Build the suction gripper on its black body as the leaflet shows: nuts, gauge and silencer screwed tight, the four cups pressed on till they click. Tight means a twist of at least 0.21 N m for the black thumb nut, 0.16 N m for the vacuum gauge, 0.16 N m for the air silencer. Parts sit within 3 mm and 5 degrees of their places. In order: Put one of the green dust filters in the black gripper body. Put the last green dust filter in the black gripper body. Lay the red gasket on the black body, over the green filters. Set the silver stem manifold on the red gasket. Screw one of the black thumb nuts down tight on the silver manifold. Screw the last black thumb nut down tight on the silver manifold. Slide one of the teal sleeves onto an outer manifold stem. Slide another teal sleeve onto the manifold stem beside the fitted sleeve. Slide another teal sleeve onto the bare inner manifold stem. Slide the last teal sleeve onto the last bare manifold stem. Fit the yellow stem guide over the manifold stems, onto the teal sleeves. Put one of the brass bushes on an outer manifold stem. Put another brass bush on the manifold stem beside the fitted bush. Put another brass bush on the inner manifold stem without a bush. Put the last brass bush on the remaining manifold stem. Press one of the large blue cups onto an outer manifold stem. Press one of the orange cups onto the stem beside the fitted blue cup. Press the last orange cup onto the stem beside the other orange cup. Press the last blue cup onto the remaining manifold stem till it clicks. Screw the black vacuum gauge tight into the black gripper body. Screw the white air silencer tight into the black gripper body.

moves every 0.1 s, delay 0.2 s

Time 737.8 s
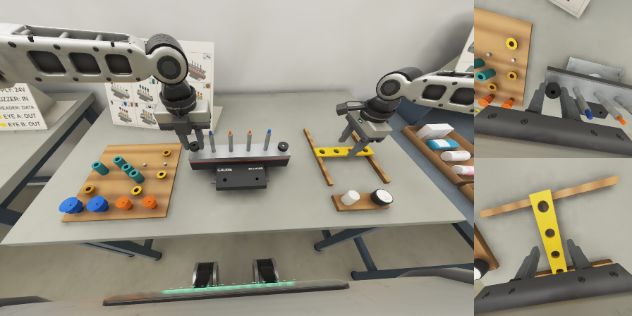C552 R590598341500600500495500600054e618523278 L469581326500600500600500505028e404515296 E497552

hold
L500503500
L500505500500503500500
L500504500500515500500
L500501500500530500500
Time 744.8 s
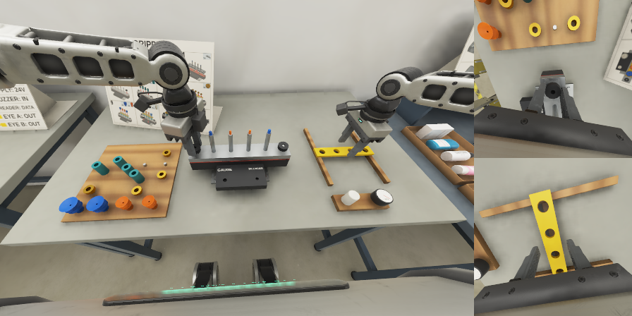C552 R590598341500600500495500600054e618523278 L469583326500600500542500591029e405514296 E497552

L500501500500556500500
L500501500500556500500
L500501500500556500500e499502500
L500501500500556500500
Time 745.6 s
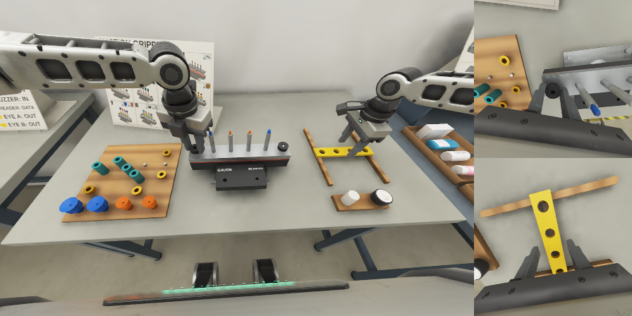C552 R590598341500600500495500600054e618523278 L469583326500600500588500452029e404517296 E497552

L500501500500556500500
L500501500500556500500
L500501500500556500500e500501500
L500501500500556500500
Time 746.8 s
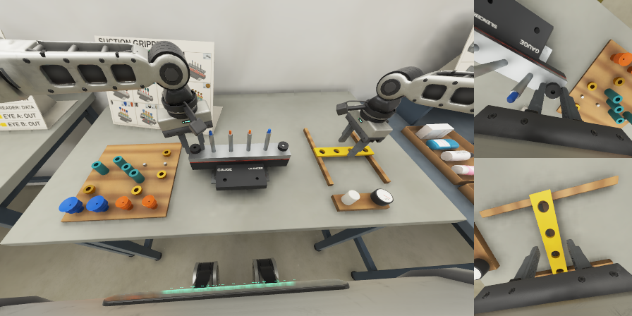C552 R590598341500600500495500600054e618523278 L469583326500600500401500486029e404519296 E497552

L500501501500548500500
L500501501500535500500
L500501501500517500500
hold
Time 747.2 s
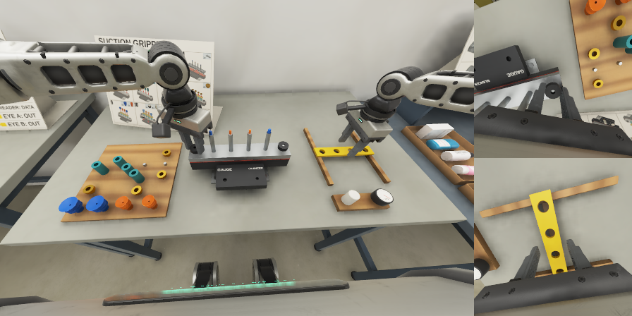C552 R590598341500600500495500600054e618523278 L469583326500600500418500557029e404521297 E497552

hold
L500501501500499500510
L500501501500499500509
hold
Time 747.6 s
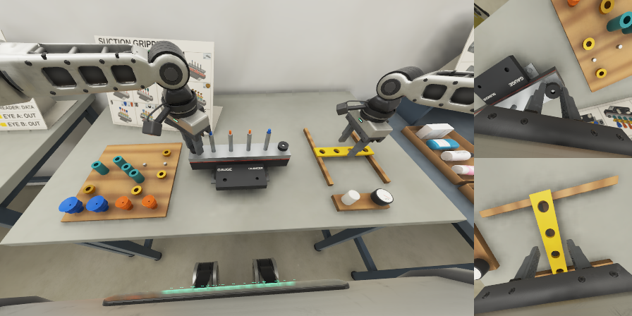C552 R590598341500600500495500600054e618523278 L469583326500600500423500564029e404521297 E497552

hold
L500499499500497500500
L500499500500482500500e501495500
L500500500500465500500
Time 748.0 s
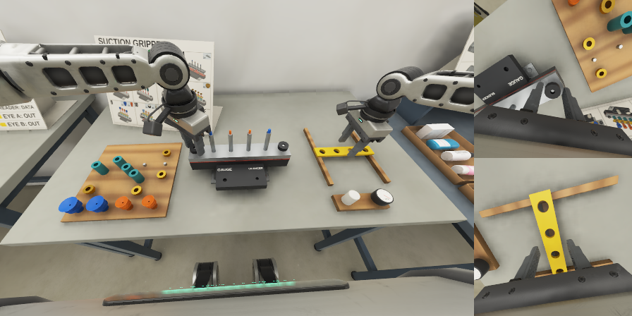C552 R590598341500600500495500600054e618523278 L469583326500600500422500563038e404521296 E497552

L500500500500453500500
L500500500500447500500
L500500500500445500500e500497500
L500500500500444500500
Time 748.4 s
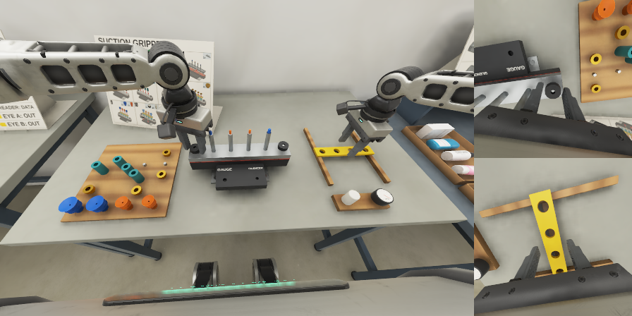C552 R590598341500600500495500600054e618523278 L469583326500600500401500513038e404520296 E497552

L501500500500444500500
L500500500500445500500e501497500
L500500500500445500500
L500500500500444500500
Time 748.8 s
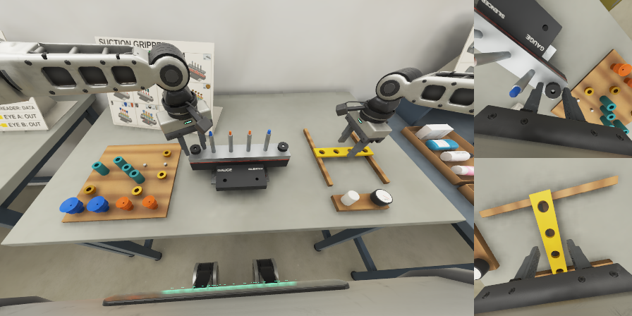C552 R590599341500600500495500600054e618523278 L469584326500600500424500435038e404519296 E497552

L500500500500444500500e501496500
L500500500500444500500
L500500500500444500500
L500500500500444500500e501496500
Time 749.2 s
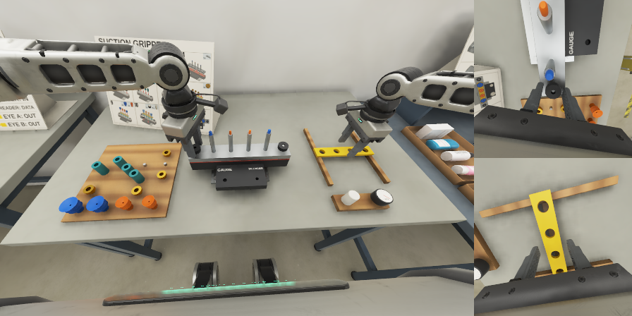C552 R590598341500600500495500600054e618523278 L469583326500600500496500400038e404518296 E497552

L500500500500444500500
L500500500500444500500
L500500500500445500500
L500500500500445500500e501496500
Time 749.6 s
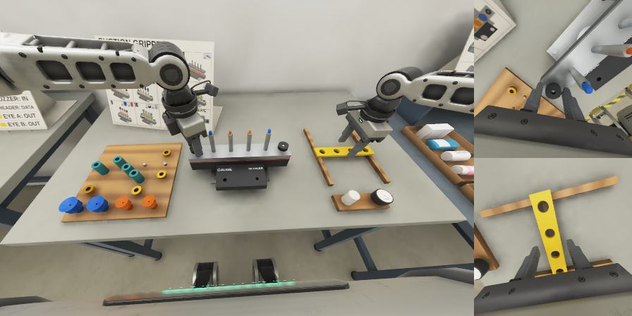C552 R590598341500600500495500600054e618523278 L469583326500600500572500430038e404517296 E497552

L500500500500444499500
L500500500500444499500
L500500500500444500500e501495500
L500500500500444500500
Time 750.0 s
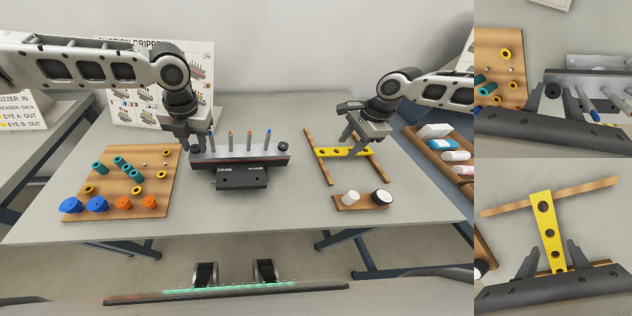C552 R590598341500600500495500600054e618523278 L469583326500600500600500506038e404516296 E497552

L500500500500444500500
L500500500500445500500e500495499
L500500500500450500500
L500500500500457500500
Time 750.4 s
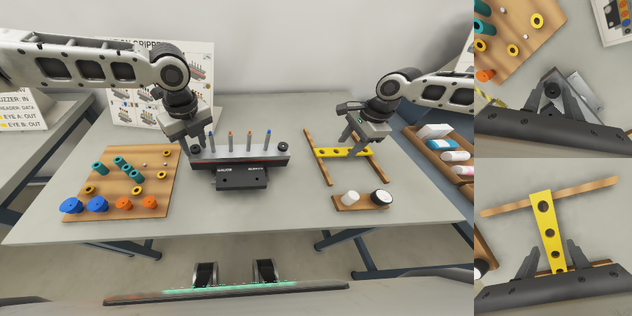C552 R590599341500600500495500600054e618523278 L469584326500600500562500578038e405514296 E497552

L500500500500474499500
hold
L500500500500499500500
L500500500500500500481
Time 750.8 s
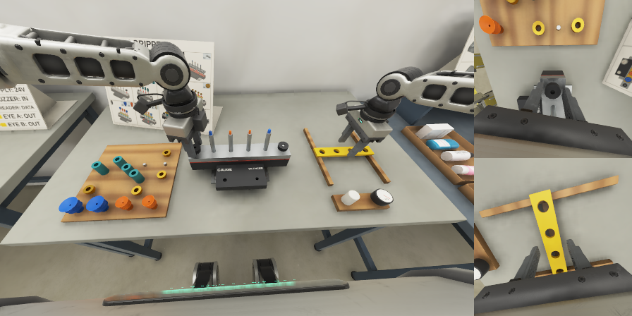C552 R590598341500600500495500600054e618523278 L469583326500600500516500599038e405513296 E497552

hold
hold
hold
L500500500500503500500
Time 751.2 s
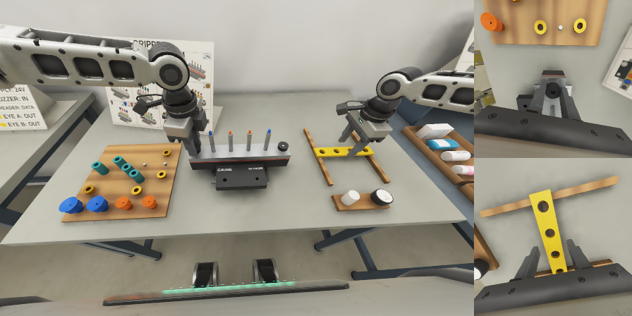C552 R590598341500600500495500600054e618523278 L469583326500600500516500599027e405513296 E497552

L500500500500518500500
L500500500500535500500e500500500
L500500500500547500500
L500500500500553500500
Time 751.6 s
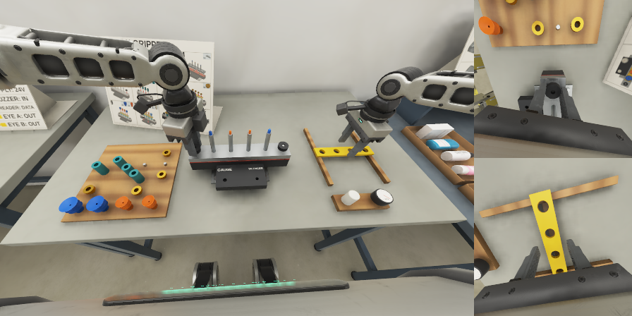C552 R590598341500600500495500600054e618523278 L469583326500600500534500594027e405514296 E497552

L500500500500556500500e501503501
L500500501500556500500
L500500501500556500500
L500500501501556500500e499503500
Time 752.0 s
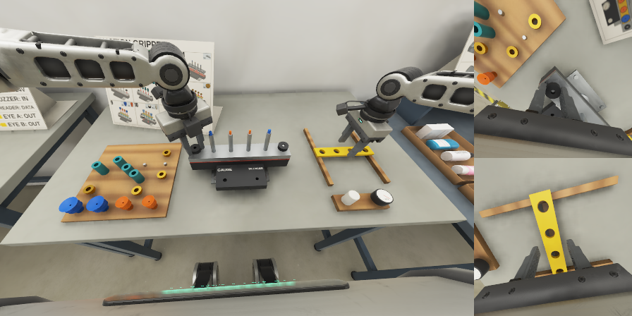C552 R590598341500600500495500600054e618523278 L469583326500600500591500542027e405515296 E497552

L500500500501556500500
L500500500500555500500
L500500500500555500500e500502500
L500500500500556500500
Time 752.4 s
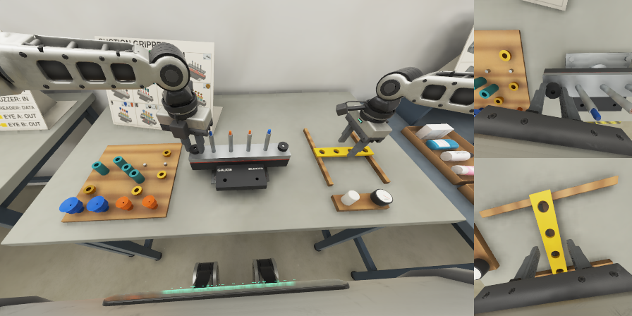C552 R590599341500600500495500600054e618523278 L469584326500600500592500461027e404517296 E497552

L500500501500556500500
L500500500500556500500e499502500
L500500500500556500500
L500500500500556500500e500500500
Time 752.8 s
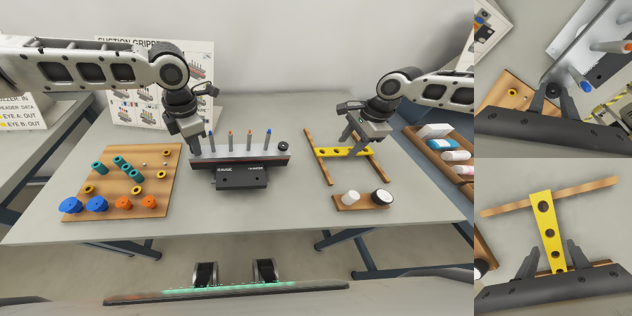C552 R590598341500600500495500600054e618523278 L469583326500600500534500406027e404518296 E497552

L500500500500556500500
L500500500500556500500
L500500500500556500500e500501500
L500500500500556500500
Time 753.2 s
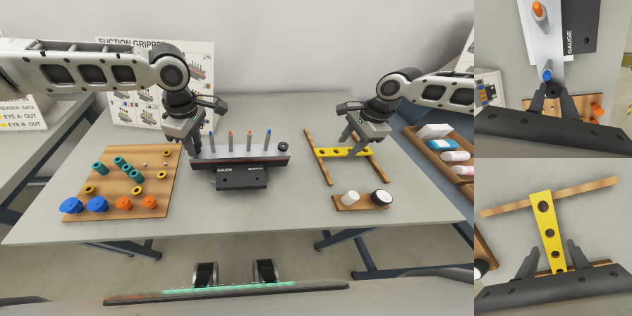C552 R590599341500600500495500600054e618523278 L469584326500600500453500412027e404519296 E497552

L500500500500556500500
L500500500500556500500
L500500500500556500500e500500500
L500500500500555500500
